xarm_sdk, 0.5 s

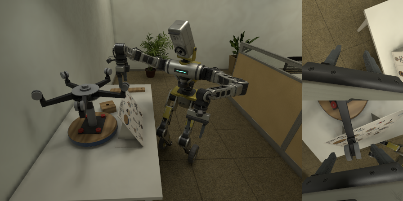R 561 -200 414, -1 0 -100, -90 -45 1, 96. L 590 294 256, 34 1 -94, 2 -100 -1, 62. Base. Camera 1269 450 839, -73 -46 -51, -53 85 1
right.set_servo_cartesian([561.0, -199.5, 414.3, 179.5, 0.0, -63.5])
right.set_gripper_position(743)
left.set_servo_cartesian([589.7, 293.7, 255.7, -179.6, -19.8, 0.9])
left.set_gripper_position(476)
base.move(0.0, 0.0, 0.0)

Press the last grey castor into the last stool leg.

right.set_servo_cartesian([483.0, -139.2, 461.9, 179.7, 0.1, -63.5])
right.set_gripper_position(850)
left.set_servo_cartesian([589.8, 293.5, 255.3, -179.6, -19.8, 0.9])
